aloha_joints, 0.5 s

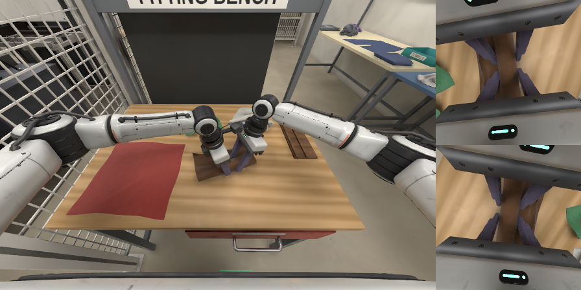R joints 69 28 -77 85 84 -82 -56, 483 -73 878, -8 25 -97, 94 34 0, 52. L joints 78 18 -92 91 77 -69 4, 467 -28 877, 9 -24 -97, -94 -34 0, 52. Torso joints 401. Base. Head 0 49. Camera 148 0 1367, 66 0 -75, 0 -100 0
[1.355, 0.308, -1.608, 1.588, 1.344, -1.212, 0.070, 0.41, 1.206, 0.492, -1.346, 1.483, 1.464, -1.435, -0.975, 0.41, 0.401, 0.000, 0.000, 0.000, -0.001, 0.850]

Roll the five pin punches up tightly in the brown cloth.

[1.354, 0.308, -1.610, 1.589, 1.341, -1.211, 0.072, 0.32, 1.204, 0.497, -1.345, 1.490, 1.462, -1.433, -0.975, 0.32, 0.401, 0.000, 0.000, 0.000, -0.001, 0.849]
